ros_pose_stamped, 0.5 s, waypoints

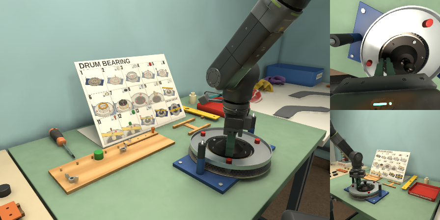R 292 -272 903, 0 0 -100, 0 -100 0, 7. Base. Camera 320 348 1239, 24 -91 -34, -96 -27 2
pose: {position: {x: 0.2921, y: -0.2723, z: 0.9031}, orientation: {x: -1.000, y: 0.002, z: 0.000, w: 0.000}}
gripper: {position: 0.0073}
base: {forward: 0.0000, left: 0.0000, turn_left: 0.000}

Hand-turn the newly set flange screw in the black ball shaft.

pose: {position: {x: 0.2918, y: -0.2723, z: 0.9039}, orientation: {x: -0.999, y: -0.055, z: 0.000, w: 0.002}}
gripper: {position: 0.0223}
base: {forward: 0.0001, left: -0.0001, turn_left: 0.000}
